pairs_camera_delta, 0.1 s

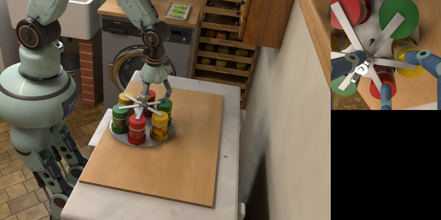R -48 -38 1293, -8 80 59, 49 54 -68, 60, tips 0 -39 147, 33 19 147, -33 19 147. Base. Camera 885, 8 -81 -59

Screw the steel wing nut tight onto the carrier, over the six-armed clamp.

position x=+10 y=+13 z=-17 rotation rx=+0.6 ry=-6.1 rz=-4.4 grip=+1 thumb thumb_x=+0 thumb_y=+1 thumb_z=+0 index index_x=+0 index_y=+0 index_z=+0 middle middle_x=+0 middle_y=+0 middle_z=+0 | base forward=+0 left=+0 turn_left=+0.0
